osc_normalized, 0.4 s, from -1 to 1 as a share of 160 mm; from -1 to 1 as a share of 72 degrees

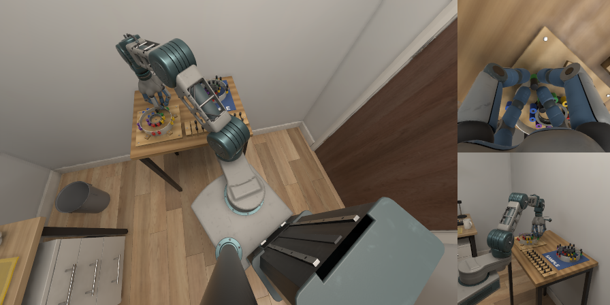R 678 57 59, -2 -3 -100, -87 48 0, 22, tips 0 -21 158, 21 0 157, 0 20 158, -21 0 158. Base. Camera -9 125 651, 37 -27 -89, -59 -81 0

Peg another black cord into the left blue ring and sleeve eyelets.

[-0.099, -0.044, 0.176, 0.001, 0.000, -0.203, 0.28, 0.000, -0.116, 0.002, 0.115, 0.000, 0.000, 0.000, 0.112, 0.000, -0.107, 0.000, 0.001, 0.000, 0.000, 0.000]
